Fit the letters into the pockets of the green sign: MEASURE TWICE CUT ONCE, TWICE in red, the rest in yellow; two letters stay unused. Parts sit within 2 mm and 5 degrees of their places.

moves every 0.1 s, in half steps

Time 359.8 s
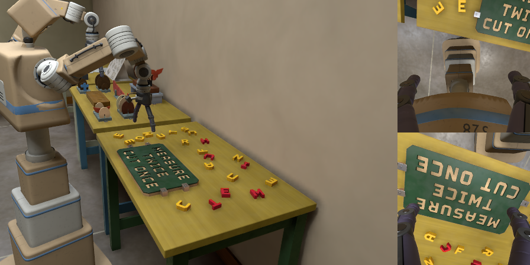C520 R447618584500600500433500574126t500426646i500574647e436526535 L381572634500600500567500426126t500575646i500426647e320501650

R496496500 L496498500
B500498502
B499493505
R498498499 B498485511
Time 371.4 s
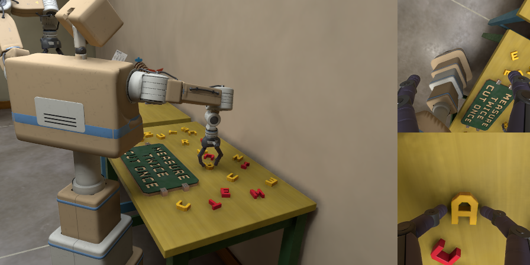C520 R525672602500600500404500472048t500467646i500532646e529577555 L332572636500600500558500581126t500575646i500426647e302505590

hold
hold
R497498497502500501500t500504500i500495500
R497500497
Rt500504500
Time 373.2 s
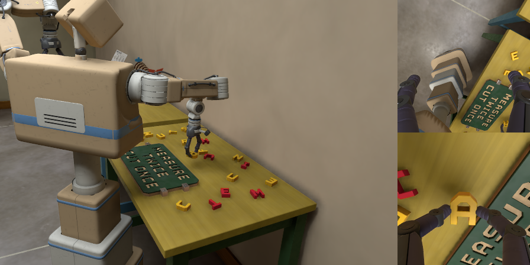C520 R501661608500600500449500414034t500474646i500525646e523569565 L332572636500600500558500581126t500575646i500426647e303505589

R399498524500408500500
R399498524500408500500
R401502524502410501500
R410508522501418503500
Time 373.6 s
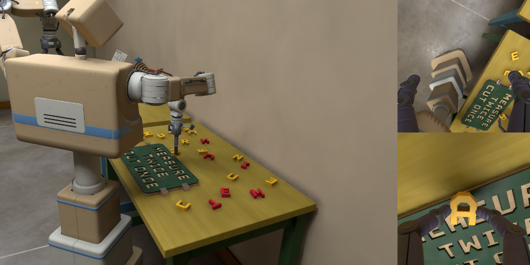C520 R480661614500600500513500401034t500474646i500525646e510568576 L332572636500600500558500581126t500575646i500426647e303505589

R430514514499434502500
R456518509500458500500
R480516503502480501500
R496512499
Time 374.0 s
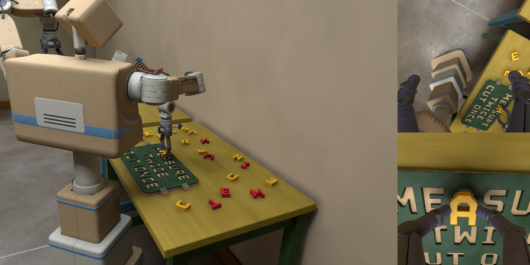C520 R469665616500600499546500411034t500474646i500525646e500570581 L332572636500600500558500581126t500575646i500426647e303505589

hold
hold
hold
hold
hold
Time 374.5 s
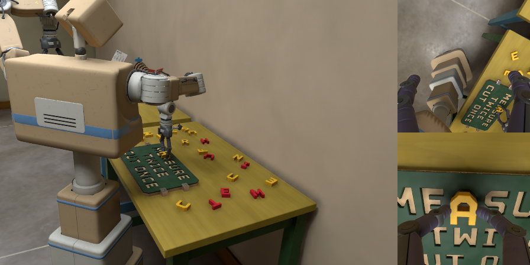C520 R469666616499600500546500411034t500474646i500525646e501571581 L332572636500600500558500581126t500575646i500426647e303505589

R501498496
R503498497
hold
R501498496
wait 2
R501498496
R501500496503498499500
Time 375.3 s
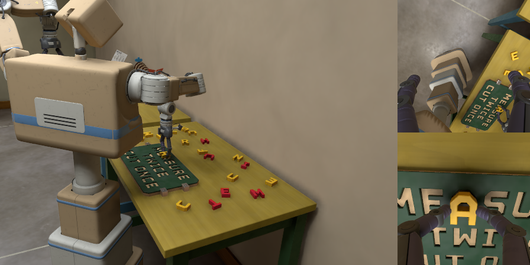C520 R469666616499600500546500411034t500474646i500525646e501571581 L332572636500600500558500581126t500575646i500426647e303505589

R501504496
R501506496503500499500
R501508496
R501508496
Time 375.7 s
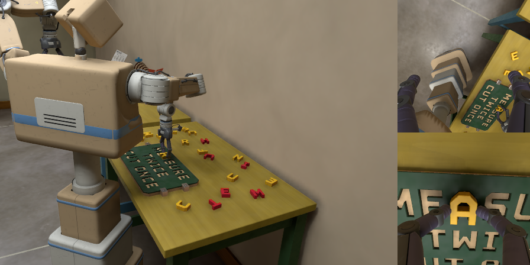C520 R469668616500600501547501412034t500474646i500525646e501572581 L332572636500600500558500581126t500575646i500426647e303505589

R501506498
hold
hold
hold
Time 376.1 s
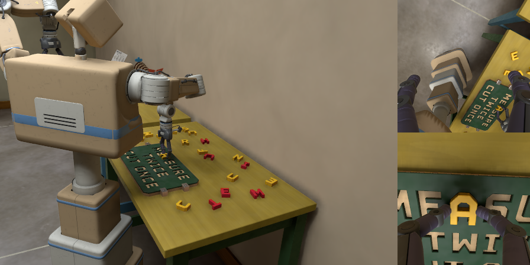C520 R469669616500600501547501412034t500474646i500525646e501572581 L332572636500600500558500581126t500575646i500426647e303505589

Rt500507498i500490497
R501498496t500501500i500499500
Rt500498500i500502500
R501496496t500496500i500504500
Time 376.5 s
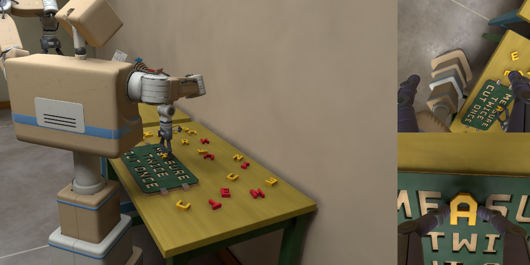C520 R469669616500600502547501412037t500473646i500526646e501572581 L332572636500600500558500581126t500575646i500426647e303505589

R501488498t500494500i500506500
R501480498t500495500
R510470497501498498500t500498500
R524466498503496497500
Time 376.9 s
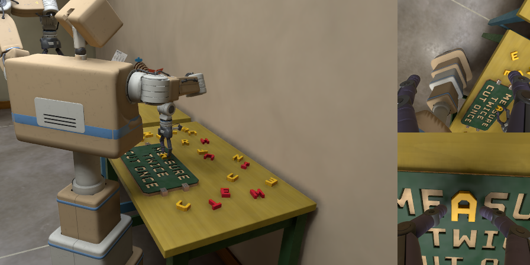C520 R470666616501600502547501412048t500467646i500531646e502570580 L332572636500600500558500581126t500575646i500426647e303505589

R561468504508490495500
R595476508514486490500e551468472
R622486510518482486500e559474463
R637492511519478484500
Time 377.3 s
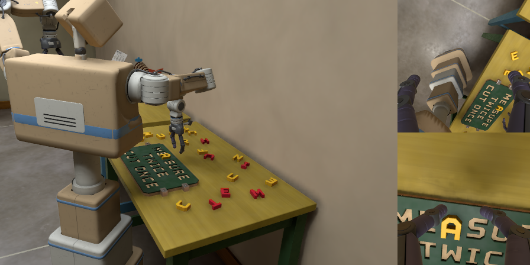C520 R488661619507599511555506417048t500467646i500532646e512564574 L332572636500600500558500581126t500575646i500426647e303505589

R641498513519478484500
R642498515520478482500
R642498514519478479500
R637498511519480479500
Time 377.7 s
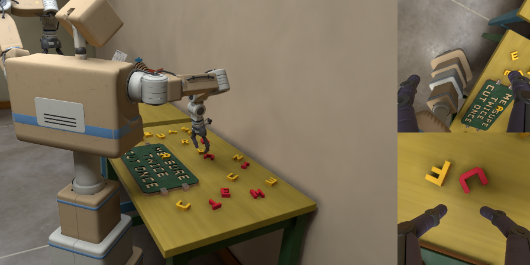C520 R517661622516595526569508428048t500467646i500532646e525563563 L332572636500600500558500581126t500575646i500426647e302505589

R641498513519480477500
R636500513517480477500e530520454
R634506513517480477500
R628514512515482478500
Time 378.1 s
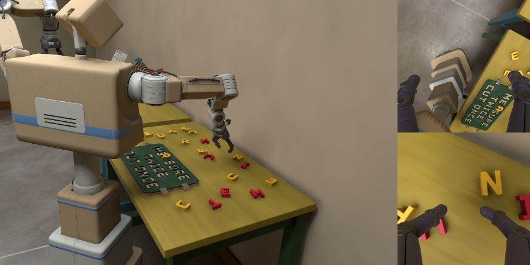C520 R547661626526588540579504439048t500467646i500532646e532566553 L332572636500600500558500581126t500575646i500426647e303505589

R597520509513486483500
R560524506509490488500
R526522504
R506516502503498497500
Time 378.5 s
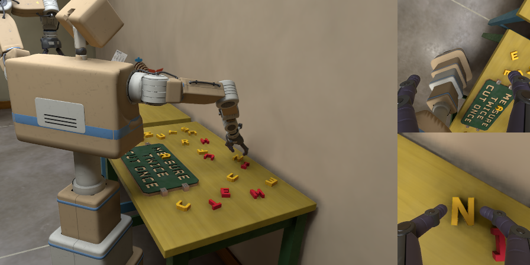C520 R563666628530583547584500446048t500467646i500532646e531572552 L332572636500600500558500581126t500575646i500426647e303505589

R496508499
hold
hold
R498496499
hold
